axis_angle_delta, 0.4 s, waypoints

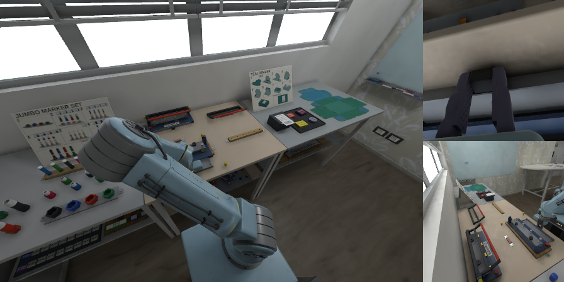R 406 114 18, 0 -1 -100, 2 100 -1, 22. Head -23 46. Camera 13 153 669, 64 -28 -72, -40 -92 0

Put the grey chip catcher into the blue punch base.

position: 2.9 -0.3 0.0; rotation: 0.17 0.30 0.94 0.9; gripper: 1.3
head: 0.1 0.0
